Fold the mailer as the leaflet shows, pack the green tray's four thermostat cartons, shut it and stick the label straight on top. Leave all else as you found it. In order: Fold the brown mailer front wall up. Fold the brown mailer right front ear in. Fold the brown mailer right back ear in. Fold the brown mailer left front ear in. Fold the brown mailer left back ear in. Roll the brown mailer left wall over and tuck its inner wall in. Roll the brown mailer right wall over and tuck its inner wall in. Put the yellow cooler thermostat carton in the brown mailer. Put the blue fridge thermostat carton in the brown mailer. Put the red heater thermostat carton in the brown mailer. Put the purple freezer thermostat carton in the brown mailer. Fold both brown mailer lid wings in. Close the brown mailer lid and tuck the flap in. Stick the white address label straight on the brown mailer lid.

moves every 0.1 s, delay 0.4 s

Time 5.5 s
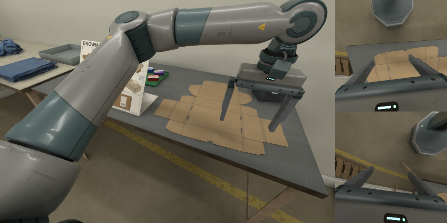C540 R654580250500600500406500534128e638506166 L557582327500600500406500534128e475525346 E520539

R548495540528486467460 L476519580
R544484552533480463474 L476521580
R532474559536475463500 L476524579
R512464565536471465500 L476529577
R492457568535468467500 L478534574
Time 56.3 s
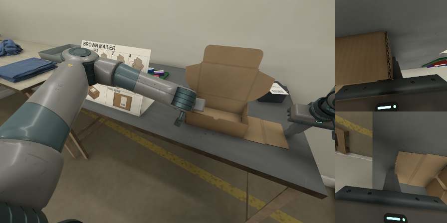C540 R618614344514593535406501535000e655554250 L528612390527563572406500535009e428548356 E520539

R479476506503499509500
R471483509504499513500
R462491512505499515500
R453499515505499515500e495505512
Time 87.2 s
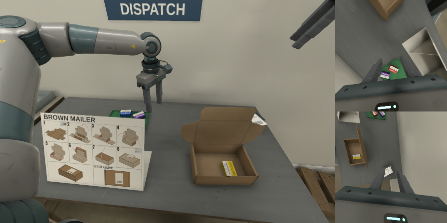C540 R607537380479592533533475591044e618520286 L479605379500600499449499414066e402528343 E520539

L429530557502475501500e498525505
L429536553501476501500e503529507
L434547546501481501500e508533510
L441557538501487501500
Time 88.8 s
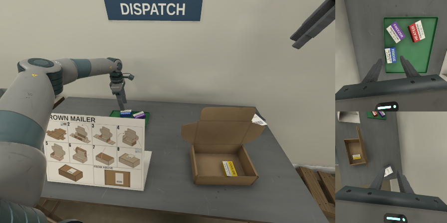C540 R607536380479592533533475591044e619520286 L426641426500600500506500400066e399553347 E520539

L502498498
hold
hold
hold
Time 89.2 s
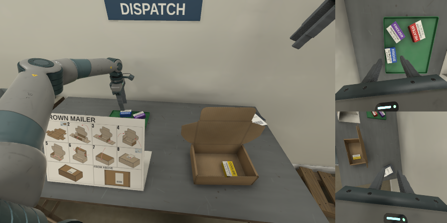C540 R607537380479592533533475591044e619520286 L426641426500600500506500400066e399553347 E520539

L502517498
L502534498
L502543498
L501538499
L501526499500500500500
L501516498500500500496
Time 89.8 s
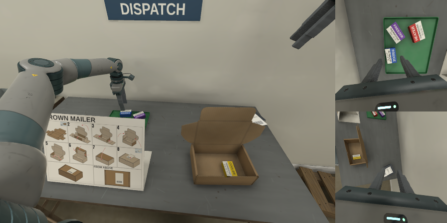C540 R607536380479592533533475591044e619520286 L427642426500600500506500400066e399553347 E520539

L501508498
L500503498500500500496
L500503497500500500496
hold
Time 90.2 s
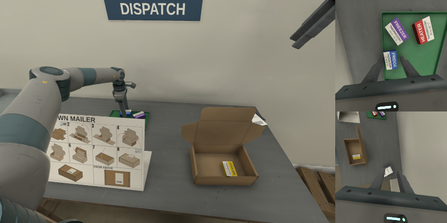C540 R607537380479592533533475591044e619520285 L427655426500600500506500400066e402561348 E520539

L500502496499500500496
hold
L500502496498500500496
hold
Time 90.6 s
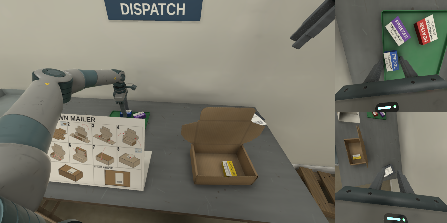C540 R607536380479592533533475591044e619520286 L427657427500600501506501400059e402562349 E520539

L500502496498500500496
hold
L500503496499500500496
hold
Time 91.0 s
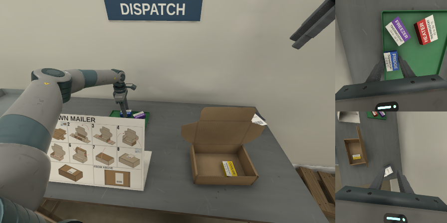C540 R607537380479592533533475591044e619520286 L427656426500600501506501400052e402562348 E520539

L500503496499500500496
hold
L500502496498500500496
L500501496
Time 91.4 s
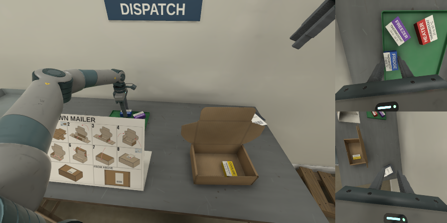C540 R607537380479592533533475591044e618520286 L427656427500600501506501400046e402562348 E520539

L500496496499500500496
L502486496499500500505
L510463493
L522439489e498464498
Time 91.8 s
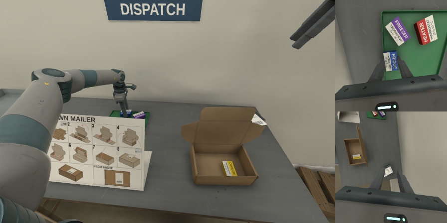C540 R607537380479592533533475591044e618520286 L427656427500600501506501400044e402562348 E520539

L539431480
L553436470499501500500
L564451461499501500500
L569463453
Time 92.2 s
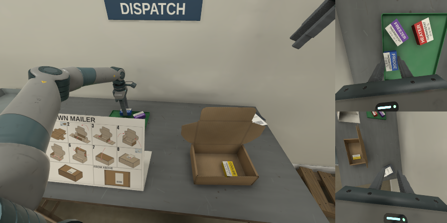C540 R607537380479592533533475591044e619520285 L429651425500600500506500400043e401560347 E520539

L569473445499501500500e510475500
L567479438
L563484431
L558488426499501500500
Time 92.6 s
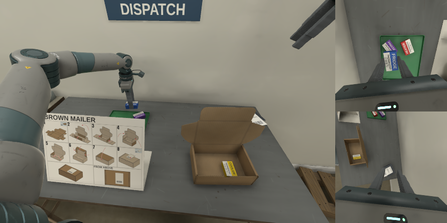C540 R607537380479592533533475591044e619520286 L445632417500600500505500400043e400546346 E520539

L553492422499502499500
L548495419e512486501
L545497416
L543498415499501500500
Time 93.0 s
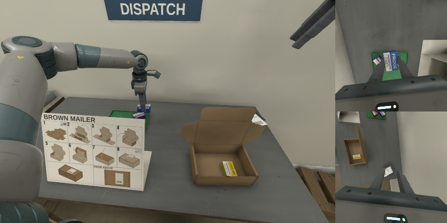C540 R607537380479592533533475591044e618520286 L466625398500600500505500400043e401538345 E520539

L542499414499501500500
L543500415e537488509
L545501417499501499500e547488510
L550501420499501499500e558488511
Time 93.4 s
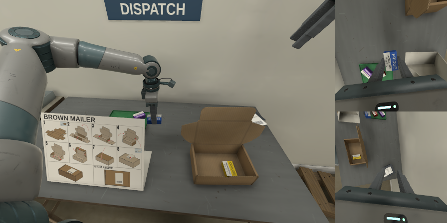C540 R607536380479592533533475591044e618520286 L482624373500600501503501400043e404533345 E520539

L558501426e573489510
L567500436499502500500e585491508
L577500453e592496505
L584502470e592503501
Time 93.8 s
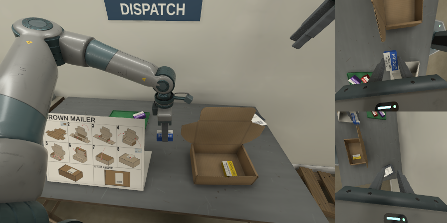C540 R607537380479592533533475591044e618520286 L496624347500600501502501400043e414528348 E520539

L587509488499501499500e587514498
L583518501e578523496
L564527507
L541531508
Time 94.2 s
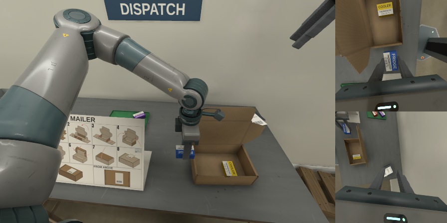C540 R607537380479592533533475591044e618520286 L517624328499600500500500400043e439524350 E520539

L519524506
hold
L500504501
hold
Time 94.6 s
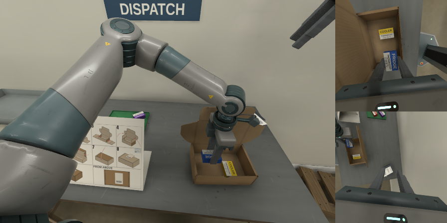C540 R607537380479592533533475591044e618520286 L542630328499600499500499400043e465529350 E520539

hold
hold
hold
hold
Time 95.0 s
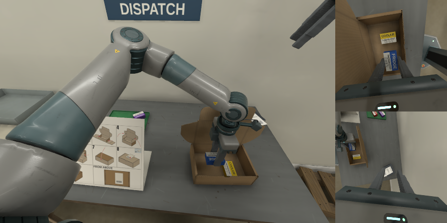C540 R607536380479592533533475591044e618520286 L545635329500600500500500400043e470534350 E520539

L497499500
L497500500
hold
hold
hold
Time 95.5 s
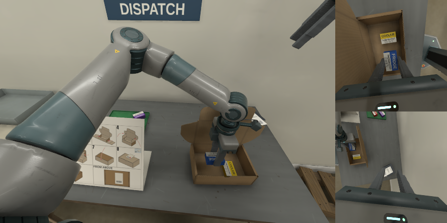C540 R607536380479592533533475591044e618520286 L545635329500600500500500400043e470534350 E520539

L498516499
L497533499501500500500
L497546499
L498547499
L499540499
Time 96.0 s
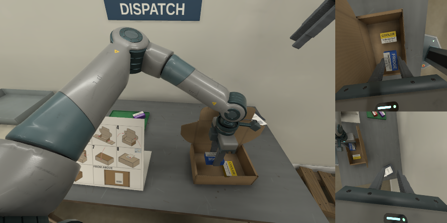C540 R607536380479592533533475591044e618520286 L545635329500600500500500400043e469534350 E520539

L499532499
L499523499e504515501
L499516499
hold
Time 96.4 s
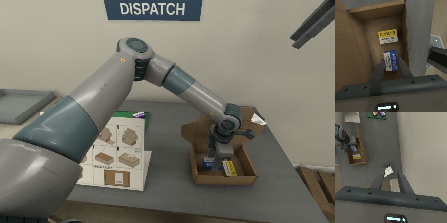C540 R607536380479592533533475591044e618520286 L544647329500600500500500400043e472542351 E520539

L499503500500500500516
L499502500
hold
hold
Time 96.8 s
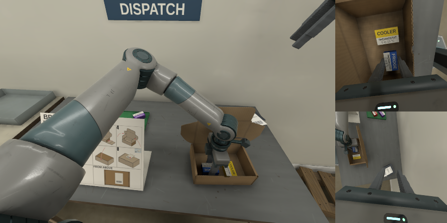C540 R607536380479592533533475591044e618520286 L544656329500600500500500400043e473548351 E520539

L499496499
L499484499
L498468499500500500506
L495446499
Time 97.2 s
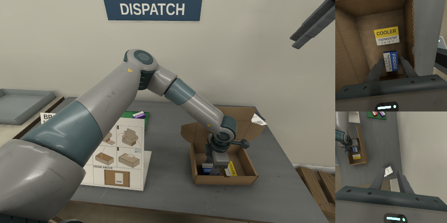C540 R607537380479592533533475591044e618520286 L545658329500600500500500400059e474548351 E520539

L489429497500499500500
L475423495500497500500e466447497
L459426493500495500500
L440443494500494500500
